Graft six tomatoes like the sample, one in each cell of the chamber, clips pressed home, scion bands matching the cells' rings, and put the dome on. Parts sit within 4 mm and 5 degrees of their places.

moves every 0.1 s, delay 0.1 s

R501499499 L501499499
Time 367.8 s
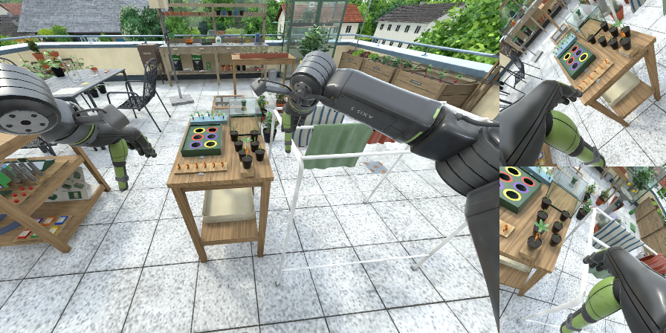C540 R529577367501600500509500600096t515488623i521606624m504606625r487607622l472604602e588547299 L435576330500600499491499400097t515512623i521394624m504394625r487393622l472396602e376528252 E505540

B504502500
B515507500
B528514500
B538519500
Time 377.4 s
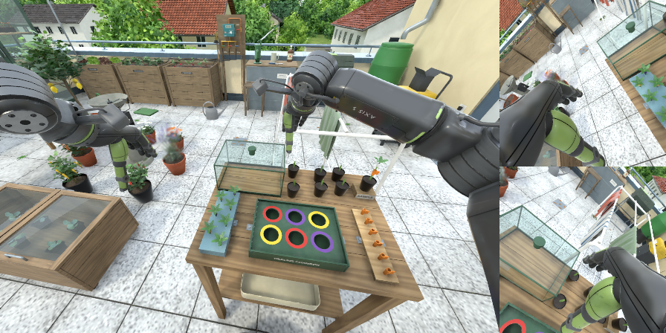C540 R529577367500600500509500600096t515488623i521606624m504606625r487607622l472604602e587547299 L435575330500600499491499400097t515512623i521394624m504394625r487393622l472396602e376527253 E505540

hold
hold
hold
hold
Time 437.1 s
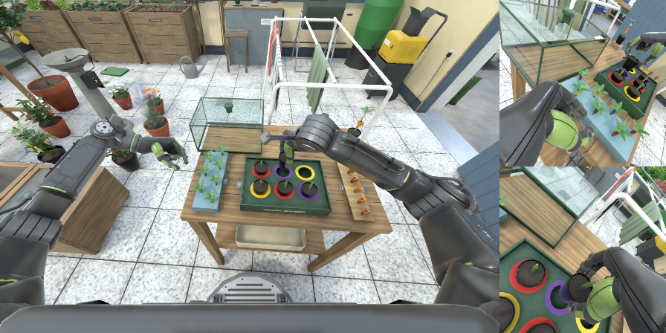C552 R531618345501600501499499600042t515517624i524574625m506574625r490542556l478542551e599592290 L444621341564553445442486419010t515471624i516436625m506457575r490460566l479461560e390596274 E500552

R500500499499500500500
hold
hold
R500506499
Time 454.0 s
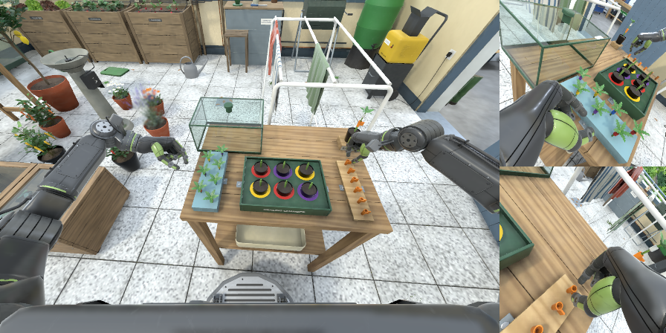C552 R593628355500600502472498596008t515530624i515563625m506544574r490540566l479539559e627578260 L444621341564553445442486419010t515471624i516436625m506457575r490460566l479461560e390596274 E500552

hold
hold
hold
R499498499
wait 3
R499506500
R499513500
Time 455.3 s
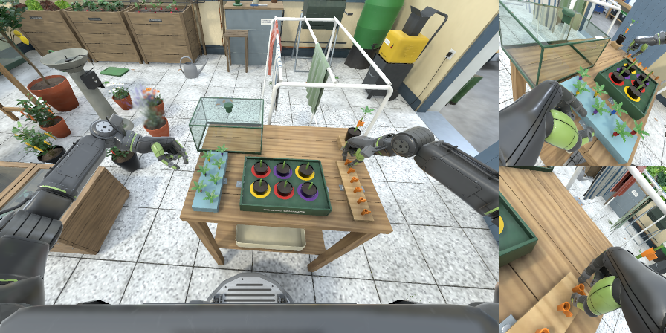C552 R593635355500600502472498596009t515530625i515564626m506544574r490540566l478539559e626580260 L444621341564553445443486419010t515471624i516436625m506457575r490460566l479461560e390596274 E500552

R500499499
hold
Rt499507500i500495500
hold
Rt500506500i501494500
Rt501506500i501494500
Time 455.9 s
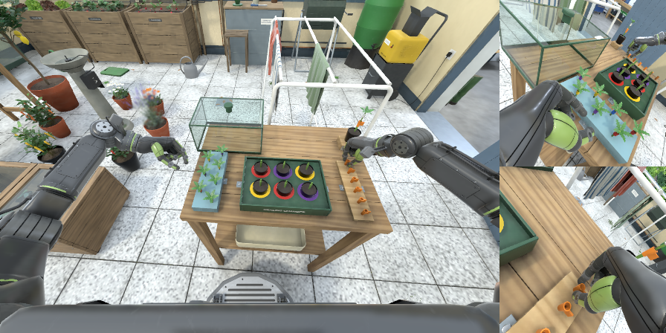C552 R593635356500600502472498596002t515535625i516560626m506543574r490540566l478539559e626581261 L444621341564553445442486419010t515471624i516436625m506457575r490460566l479461560e390596274 E500552

Rt500502499i500498499
Rt501507498i501494498m500500499r500500499l500500499
Rt501511496i502490496m500500497r500500497l501500497
Rt501514495i502487495
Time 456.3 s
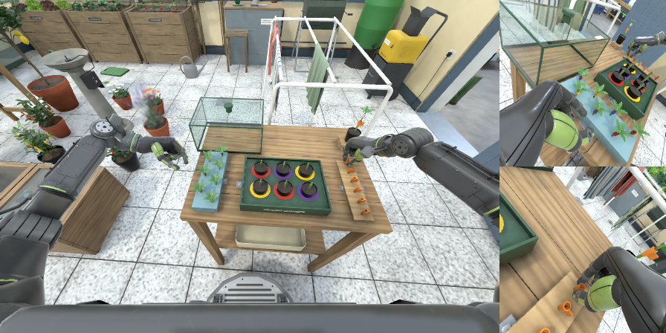C552 R593635356501600502472498596000t515536625i516558626m506544574r490540566l478539559e626581261 L444621341564553445443486419010t515471624i516436625m506457575r490460566l479461560e390596274 E500552

R500497499m500500497r500500497
R500488499i502487495m500500497r500500497l501501498
R498478499m500500497l501500498
R489472498t502513496m500500497r500500497l500500498
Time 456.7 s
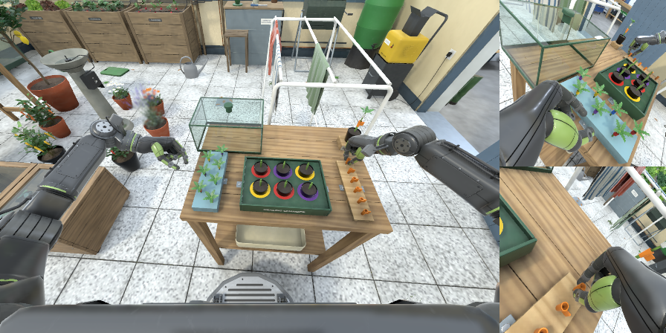C552 R593632356501600502472498596000t514537624i516557625m506544570r490540562l479540556e626580260 L444621341564553445443486419010t515471624i516436625m506457575r490460566l479461560e390596274 E500552

R478472496m500500497r500500497l500500498
R464479495
R455487493500500501500m500500497r500501497l500501498
R450490492e490506517
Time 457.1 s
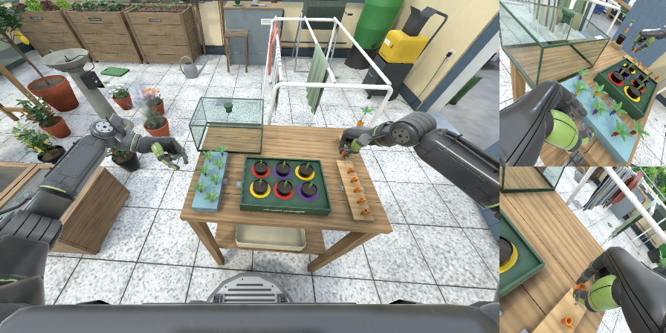C552 R581622354500600502472498596000t515537624i517557625m506544567r490540559l479540553e625579263 L444621341564553445442486419010t515471624i516436625m506457575r490460566l479461560e390596274 E500552

R450490492m500500497l500501498
R450490493
R450491493m500501498r499501499l500501499
R451490493
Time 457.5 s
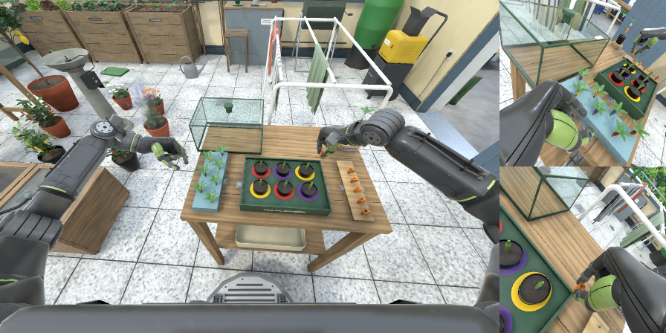C552 R560619352500600502472498596000t515537624i517557625m506544563r490541557l478541551e620582271 L444621341564553445442486419010t515471624i516436625m506457575r490460566l479461560e390596274 E500552

R451490492
R451490492t503513496r500502499
R451490492
R451491493
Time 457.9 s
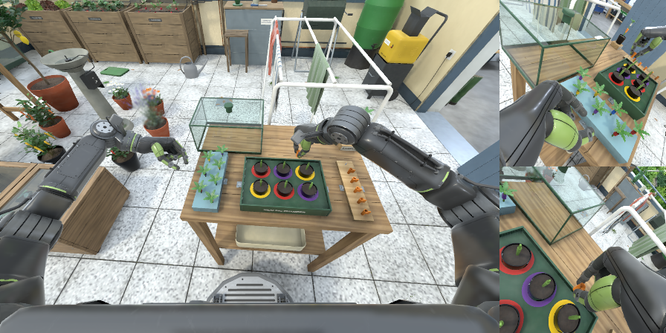C552 R539615349500600503473497596000t515537624i517557625m506545563r490542556l478541551e610587282 L444621341564553445442486419010t515471624i516436625m506457575r490460566l479461560e390596274 E500552

R451491493e463502529
R452490493e463500527
R456492493e464500523
R469500494
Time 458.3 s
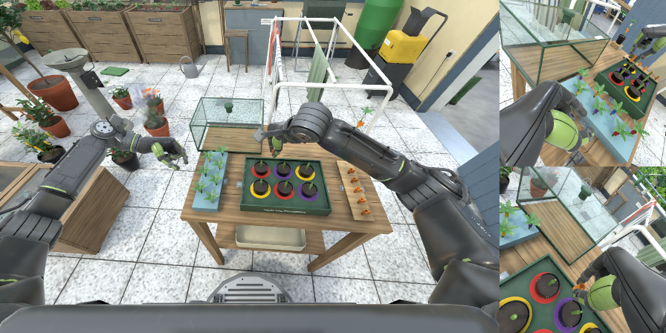C552 R518611346500600503472497596000t515537625i517557625m506545563r490543556l478542551e595588294 L444621341564553445442486419010t515471624i516436625m506457575r490460566l479461560e390596274 E500552

R483508496
R494507498
hold
R501499499
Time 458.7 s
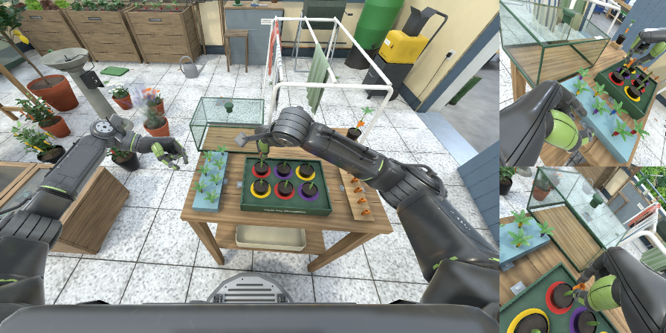C552 R511613345500600503473497596000t516537625i517557625m506545563r490543556l478542551e588590298 L444621341564553445442486419010t515471624i516436625m506457575r490460566l479461560e390596274 E500552

hold
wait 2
R502499499
hold
R502499499
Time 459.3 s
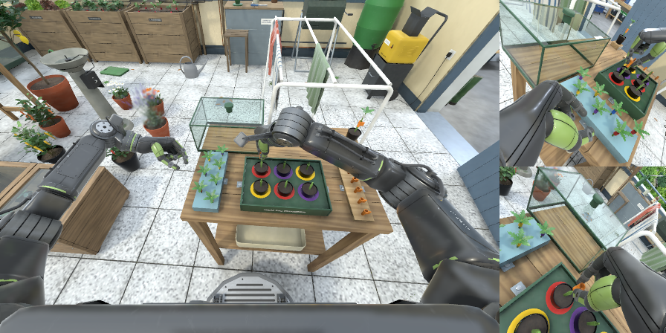C552 R511613345500600503472497596000t516537625i517557625m506545563r490543556l478542551e588590298 L444621341565553445442486419010t515471624i516436625m506457575r490460566l479461560e390596274 E500552

hold
hold
R501503498
R502506498500501499500
R502506498
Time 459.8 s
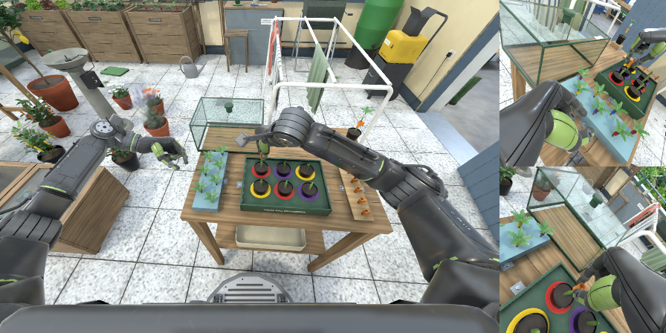C552 R511614345500600503472497596000t516537625i517557625m506545563r490543556l478542551e588590297 L444621341565553445442486419010t515471624i516436625m506457575r490460566l479461560e390596274 E500552

R501505499
R501506499
R501506499
hold
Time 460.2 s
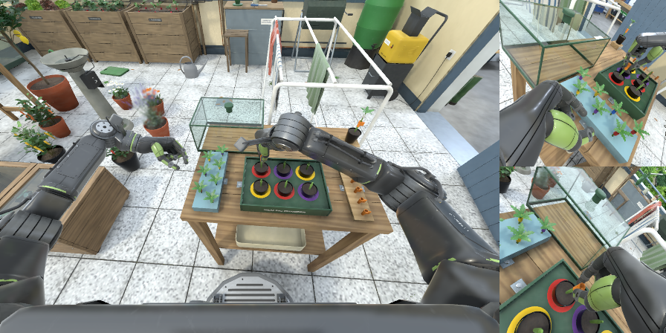C552 R511617345501600503473498596000t516537625i517557625m506545563r490543556l478542551e588592297 L444621341565553445442486419010t515471624i516436625m506457575r490460566l479461560e390596274 E500552

R501500499
hold
hold
Rt501507498i500494498
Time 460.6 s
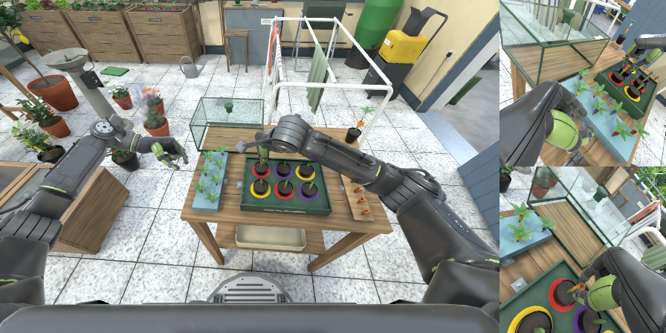C552 R511618345501600503473498596000t516537625i517557625m506545563r490543556l478542551e588592296 L444621341565553445442486419010t515471624i516436625m506457575r490460566l479461560e390596274 E500552

Rt501500500i500499500
Rt500498500i500502500
Rt500496500i500504500
Rt500493500i500507500m500500502r500499502l500499501
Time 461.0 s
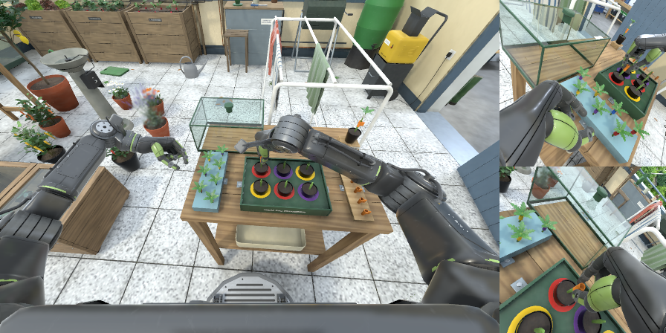C552 R511618345501600503473498596002t516535625i516559626m506545563r490543556l478542551e588592296 L444621341565553445442486419010t515471624i516436625m506457575r490460566l479461560e390596274 E500552

Rt500493500i499506500m500497504r500496503l501497503
Rt500496500i499503500m500500505r500499505l501498505
Ri499500500m500498506r500499503
R501494499m500500507r500501505
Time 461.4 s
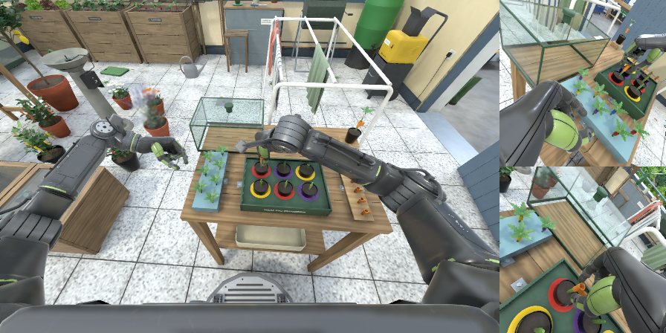C552 R511618345501600503473498596010t516529625i516565625m506543567r490541560l479539555e588592296 L444621341565553445442486419010t515471624i516436625m506457575r490460566l479461560e390596274 E500552

R501485499501499500500m500500506r500499505l500500502
R502482495r500499505
R504489489r500500502l500500502
R504496488500500501500m500500501r500500501
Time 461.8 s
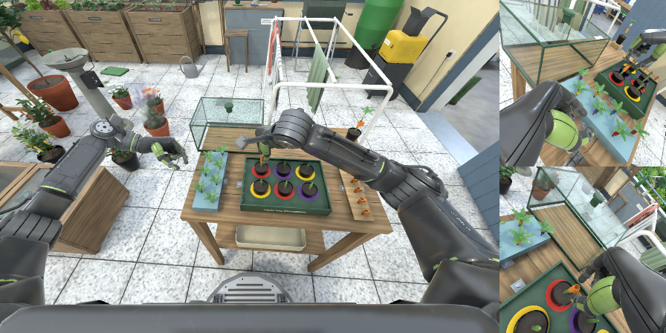C552 R512613344501600503472497596010t516529625i515565626m507543573r490540565l478539557e588590297 L444621341565553445442486419010t515471624i516436625m506457575r490460566l479461560e390596274 E500552

R503502492l500500502
R502506496
R501508497
R501509497
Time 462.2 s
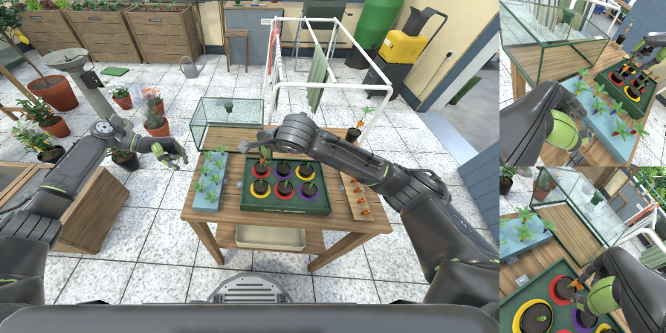C552 R512614341500600504472496596010t516529625i515564625m507543574r490540566l478539559e590591296 L444621341565553445443486419010t515471624i516436625m506457575r490460566l479461560e390596274 E500552

R502512497
R501513497
R501513497
R501508497
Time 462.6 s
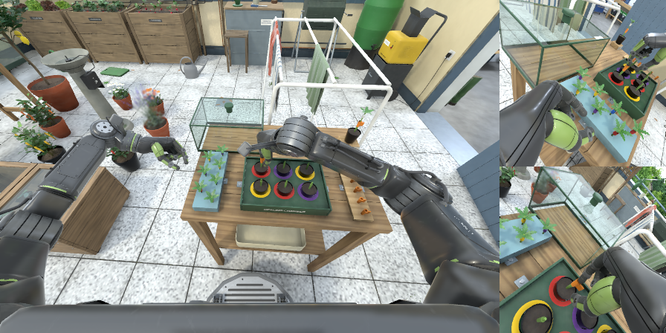C552 R512615342499600506472494596009t516529625i515564625m507543574r490540566l478539559e590592296 L444621342565553445442487419010t515471624i516436625m506457575r490460566l479461560e390596275 E500552

R501499498
R500494503
R498494510
R497499511
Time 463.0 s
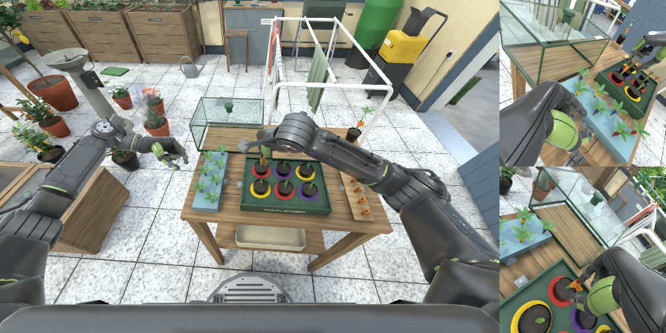C552 R512613342500600504472497596010t516529625i515564626m507543574r490540566l478539559e589591296 L444621341564553445442486419010t515471624i516436625m506457575r490460566l479461560e391596274 E500552

R498507507
R500511502e499501499
R501511500
R501507500
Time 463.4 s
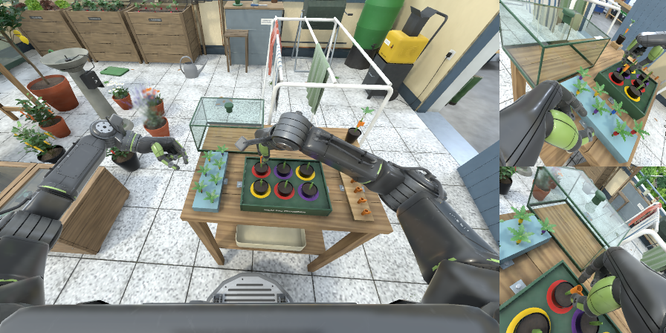C552 R511617345500600503472497596010t516529625i515564626m507543574r490540566l478539559e588592297 L444621341565553445442486419010t515471624i516436625m506457575r490460566l479461560e390596274 E500552

R501503499
hold
hold
Rt499506500i500494500
R502499498
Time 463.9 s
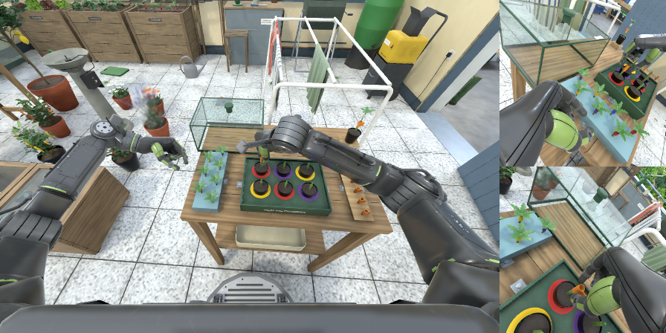C552 R511618346500600503472497596010t516529625i515564626m507543574r490540566l478539559e588592296 L444622341565553445442486419010t515471624i516436625m506457575r490460566l479461560e390596274 E500552

Rt500506500i501494500
Rt500506500i501494500
Rt500506500i501494500
Rt500503499i500497499
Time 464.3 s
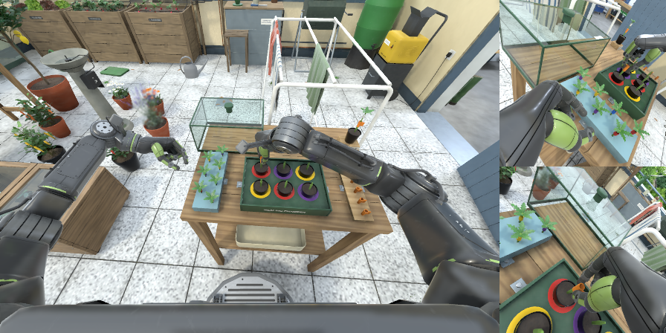C552 R511618345500600503472497596000t515535625i516558626m507543574r490540566l478539559e588592296 L444621341565553445442486419010t515471624i516436625m506457575r490460566l479461560e390596274 E500552

Rt501507497i501493497m500500499r500500499l501500499
Rt501512495i502488495m500500497r500500497l501500497
Rt501514495i502487495
Ri502487495m500500497r500500497
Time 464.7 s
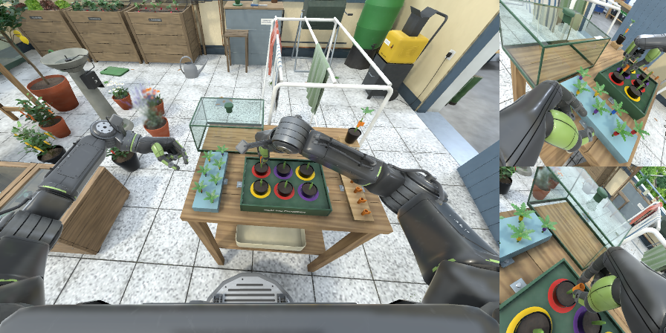C552 R511618345500600503472497596000t515536624i516557626m507543572r490540564l479539557e589592296 L444622341565553445442486419010t515471624i516436625m506457575r490460566l479461560e390596274 E500552

Rm500500497r500500497l501501498
Rm500500497l501501498
Rm500500497r500500497l500501498
hold
Rt502514495m500500497r500500497l500500498
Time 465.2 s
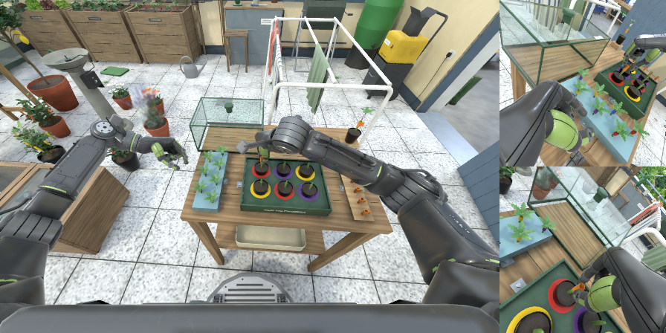C552 R511618345500600503472497596000t514536624i516556625m507544568r490540561l479540555e588592296 L444621341565553445442486419010t515471624i516436625m506457575r490460566l479461560e390596274 E500552

hold
R501497499m500500497r500501498l500501498
R501495499
R501494499t502513496m500501498r499501499l500501499
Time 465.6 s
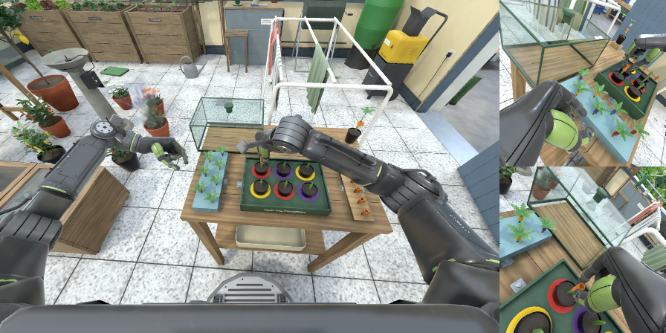C552 R511618345500600503472497596000t515537624i516557625m507544565r490541558l479541552e588592296 L444622341565553445442486419010t515471624i516436625m506457575r490460566l479461560e390596274 E500552

hold
Rm500501498r499501499l500501499
hold
hold
R500502499r500502499
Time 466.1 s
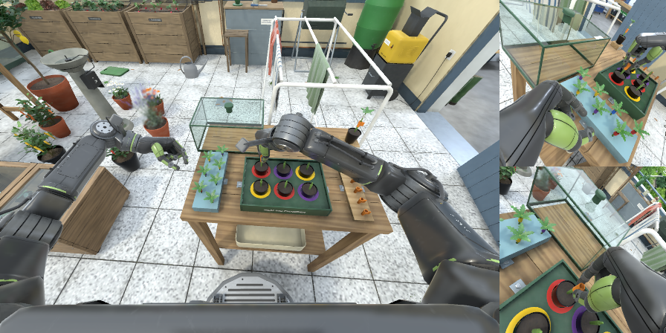C552 R511617345500600503472497596000t515537624i516557625m507545563r490542556l478542551e588592296 L444622341565553445442486419010t515471624i516436625m506457575r490460566l479461560e390596274 E500552

R500505499
R501504499
R501501499500500500500
hold
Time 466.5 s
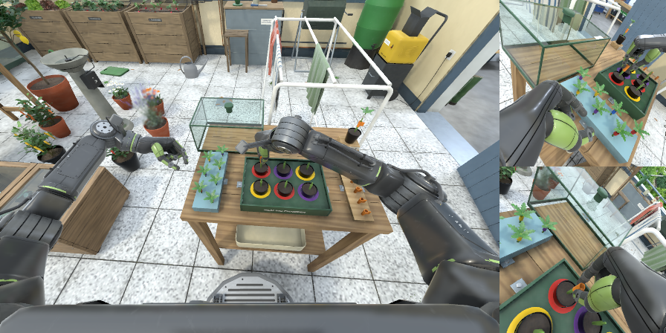C552 R511619345500600503472497596000t515537624i516557625m507545563r490543556l478542551e588592296 L444621341565553445442486419010t515471624i516436625m506457575r490460566l479461560e390596274 E500552

hold
Rt501507498i501494498
Rt500501500i500500501
Rt500498500i500502500
Rt500496500i499504500
Rt500493500i499506499m500500502r500499502l500499501
Rt500494500i499506500m500497504r500496504l501498505
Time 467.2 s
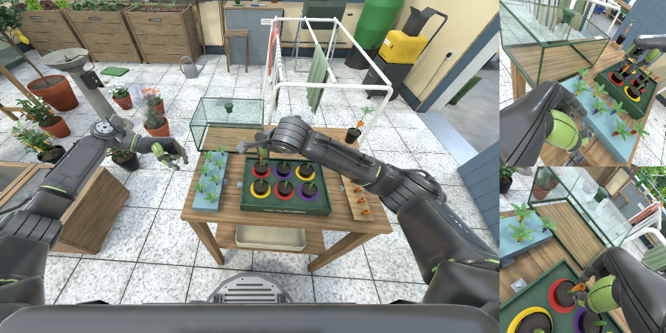C552 R511619345500600503472497596004t514534625i516559626m507545563r490543556l478542551e588592296 L444622341565553445442486419010t515471624i516436625m506457575r490460566l479461560e390596274 E500552

Rm500499507r500499505l500498503
Rt501499500m500499504r500499503l501498505
Rm500500503r500501504l500500503
Rm499501504
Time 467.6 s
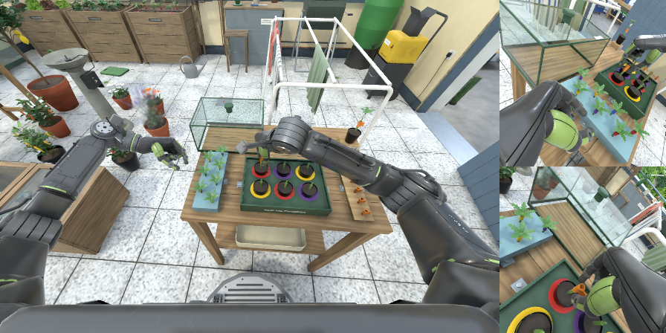C552 R511619345500600503472497596010t515529625i515565626m507543568r490541561l478540556e588593296 L444621341565553445442486419010t515471624i516436625m506457575r490460566l479461560e390596274 E500552

R502492499r500501503l500500502
R504481499m499501504r500500502
R516480499
R535489499m500500502r500499501l501500501
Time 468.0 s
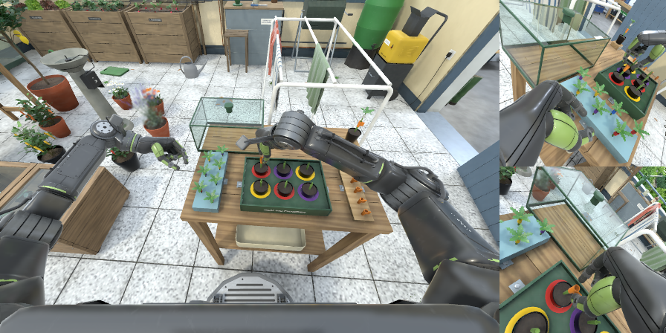C552 R512614345500600503472497596010t515529625i515565626m506544573r490541564l478540558e588591297 L444622341565553445442486419010t515471624i516436625m506457575r490460566l479461560e390596274 E500552

R550499499r500499501
R556503499
R556504499r500499501e541490469
R554505499r500500501l500499501
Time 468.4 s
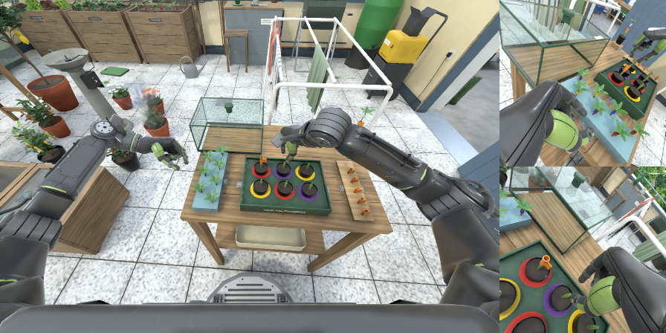C552 R533614345500600503472497596010t515529625i515565626m506544574r490540565l479540559e603589288 L444621341564553445443486419010t515471624i516436625m506457575r490460566l479461560e390596274 E500552

R554505500
R554505499
R555505499
R555505499
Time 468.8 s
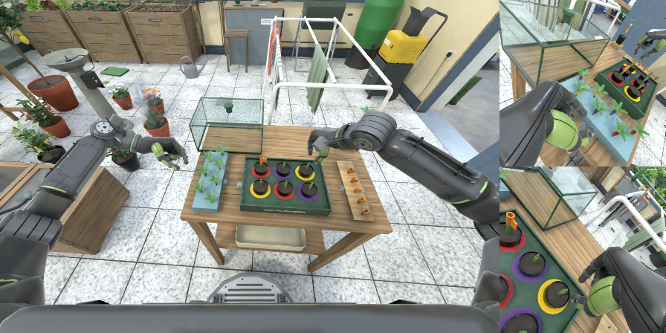C552 R556616345500600503472497596010t515529625i515565626m506544574r490540566l479539560e619583273 L444621341565553445443486419010t515471624i516436625m506457575r490460566l479461560e390596274 E500552

R554504500
R554504500
R552508500
R549514499
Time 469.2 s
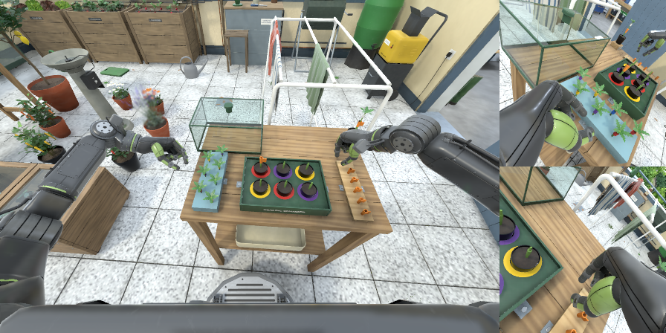C552 R579619345500600503472497596010t515529625i515565626m506544574r490540566l479539560e628576259 L444621341564553445443486419010t515471624i516436625m506457575r490460566l479461560e390596274 E500552

R537519499
R519522499
R506518499499500499500
hold
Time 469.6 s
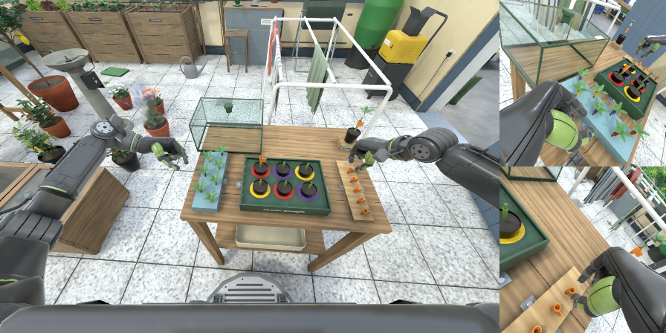C552 R592628345500600502472498596010t515529625i515565626m506544574r490540566l479539560e630573252 L444621341564553445443486419010t515471624i516436625m506457575r490460566l479461560e390596274 E500552

R499500499
hold
hold
hold
hold
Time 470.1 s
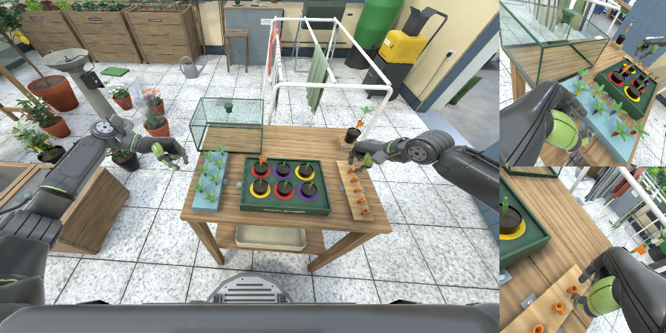C552 R593629345501600502472499596010t515529625i515565626m506544574r490540566l479539560e630574252 L444621341564553445442486419010t515471624i516436625m506457575r490460566l479461560e390596274 E500552

R498499500
hold
hold
hold
R500506499501500500500
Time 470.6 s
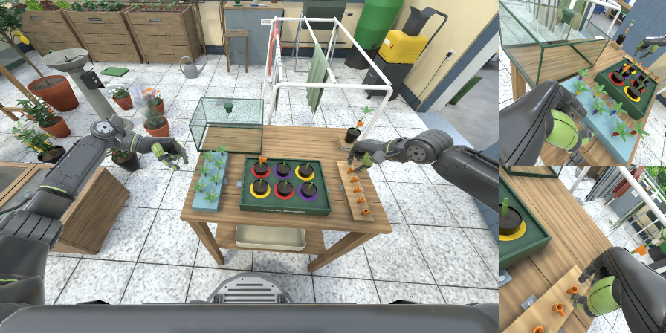C552 R592629345501600502472499596010t515529625i515565626m506544574r490540566l479539560e630574252 L444621341564553445443486419010t515471624i516436625m506457575r490460566l479461560e390596274 E500552

R500512500
R500515499
R500512499
R499507499
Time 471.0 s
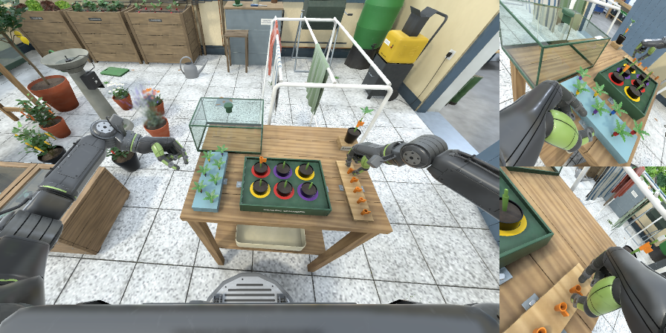C552 R592633346501600502472498596010t515529625i515565626m506544574r490540566l479539560e630575253 L444621341564553445443486419010t515471624i516436625m506457575r490460566l479461560e390596274 E500552

hold
hold
hold
Rt500506500i501494500
hold
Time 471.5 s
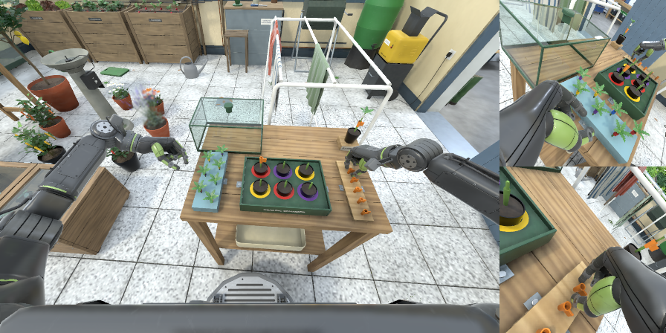C552 R592635346501600502472498596010t515529625i515565626m506544574r490540566l479539560e630576253 L444621341564553445442486419010t515471624i516436625m506457575r490460566l479461560e390596274 E500552

Ri501493500
Rt500505500i501493500
Rt500505500i501494500
Rt500502499i500497499
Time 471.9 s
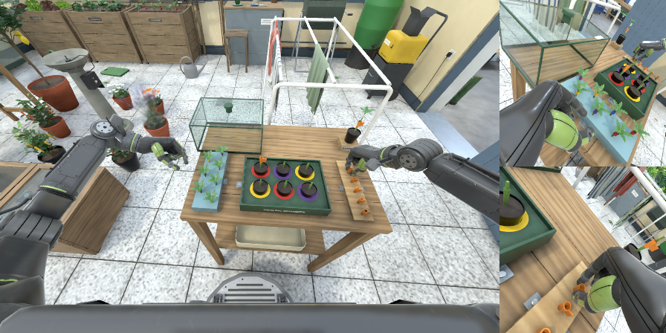C552 R592635346501600502472498596001t515535625i516558627m506544574r490540566l479539560e630576253 L444621341564553445443486419010t515471624i516436625m506457575r490460566l479461560e390596274 E500552

Rt500505498i501493497r500500499l500501499
Rt501510496i502488495m500500497r500500497l501500498
Rt501514495i502485494l501500497
Ri502486495m500500497r500500497l501500497
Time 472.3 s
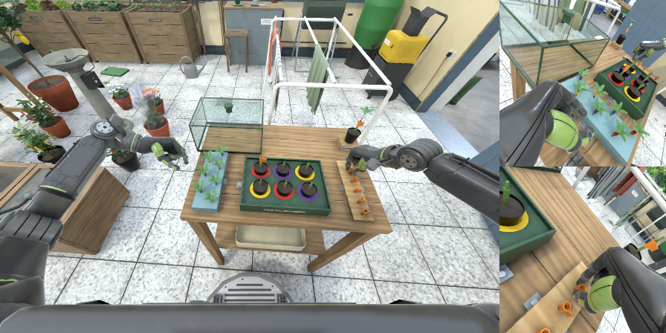C552 R592635346501600502472498596000t515536624i517556626m506544573r490540564l479539559e630576253 L444621341564553445443486419010t515471624i516436625m506457575r490460566l479461560e390596274 E500552

R500493499m500500497r500500497
R500482499m500500497r500500497l501500497e502492500
R496471498m500500497r500500497l500500498e503488500
R488466496
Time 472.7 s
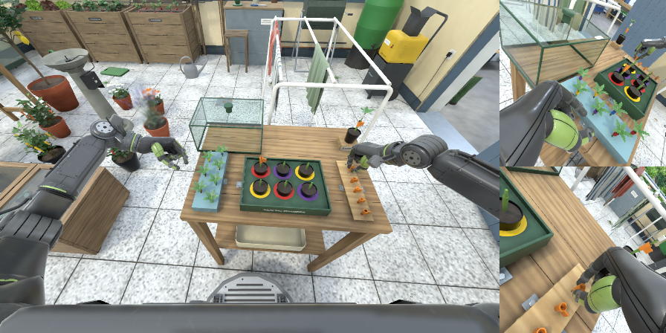C552 R592630346501600503472498596000t515536624i516556626m506544569r490540561l479539555e630575253 L444621341564553445442486419010t515471624i516436625m506457575r490460566l479461560e390596274 E500552

R475470493t502512496m500500497r500501497l500500498
R462480490
R452489488
R448491487500500501500m500500497r500501498l500501499
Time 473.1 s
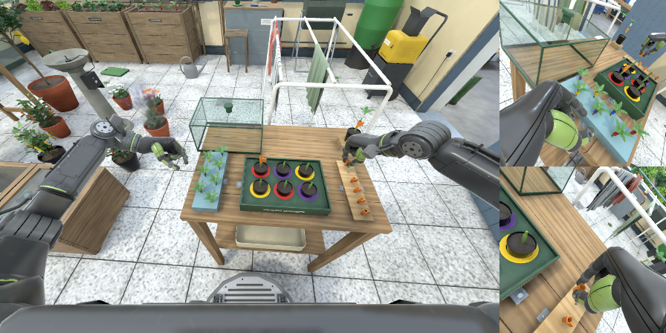C552 R580620343501600503472498596000t515536624i516556626m506544566r490541558l479539553e630573255 L444621341564553445443486419010t515471624i516436625m506457575r490460566l479461560e390596274 E500552

R449491487
R449492486
R449492486m500501498r499501499l500501499
R449492487
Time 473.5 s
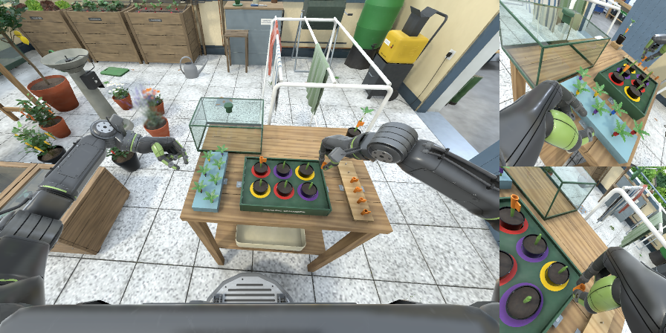C552 R557617337500600503472497596000t515536624i516556626m506544564r490542557l479540552e625580264 L444621341564553445442486419010t515471624i516436625m506457575r490460566l479461560e390596274 E500552

R450492487
R450492487
R449492486
R449491486e459509537
